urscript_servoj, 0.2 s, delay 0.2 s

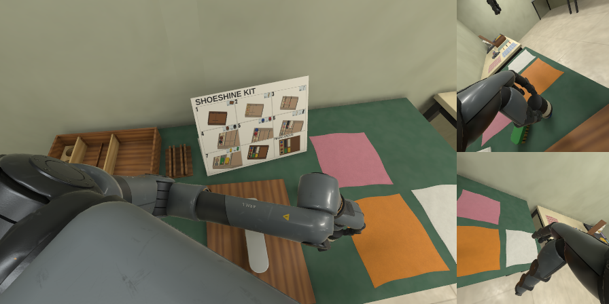R joints -3 42 32 116 51 -90 -4, 462 -520 333, 0 0 -100, 100 0 0, 96, tips 17 -13 122, 29 106 123, 6 107 125, -18 107 121. L joints 22 17 -66 112 17 -67 17, 381 -140 157, 0 -1 -100, -48 88 -1, 19, tips 16 -24 123, 26 -74 125, 6 -45 63, -13 -42 57. Torso joints 804. Base. Head 29 56. Camera 113 34 746, 49 27 -83, 48 -88 0
servoj([-0.0556, 0.7289, 0.5563, 2.0266, 0.8945, -1.5740, -0.0730]) # right
rq_move(0) # right
set_thumb([0.017, -0.013, 0.122]) # right
set_index([0.029, 0.106, 0.123]) # right
set_middle([0.006, 0.107, 0.125]) # right
set_ring([-0.018, 0.107, 0.121]) # right
servoj([0.3899, 0.2955, -1.1441, 1.9547, 0.2975, -1.1658, 0.2977]) # left
rq_move(204) # left
set_thumb([0.016, -0.024, 0.123]) # left
set_index([0.026, -0.074, 0.125]) # left
set_middle([0.006, -0.045, 0.063]) # left
set_ring([-0.013, -0.042, 0.057]) # left
set_torso([0.804])
set_base([0.000, 0.000, 0.0000])
set_head([0.4981, 0.9781])

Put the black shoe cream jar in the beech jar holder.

servoj([-0.0562, 0.7286, 0.5556, 2.0276, 0.8933, -1.5739, -0.0725]) # right
servoj([0.3114, 0.5202, -1.0006, 2.1077, 0.3899, -1.1433, 0.2432]) # left
rq_move(244) # left
set_thumb([0.020, -0.042, 0.119]) # left
set_index([0.025, -0.056, 0.121]) # left
set_ring([-0.013, -0.041, 0.058]) # left
set_base([0.000, 0.000, 0.0003])
